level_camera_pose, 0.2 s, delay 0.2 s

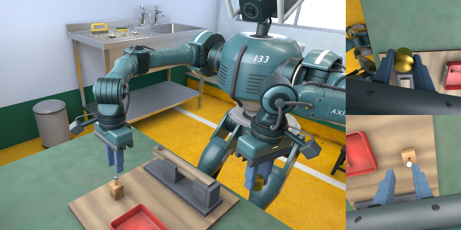R -145 427 531, -2 100 -4, -68 2 73, 28. L 194 382 424, 0 100 0, -89 0 -46, 29. Base. Camera 563, 1 46 89, 100 -2 0
R464607383498600496432502573028 L548595356500600500411500454029 B500500500

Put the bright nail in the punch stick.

R462607385501600499432501574028 L549595356500600500411500454000
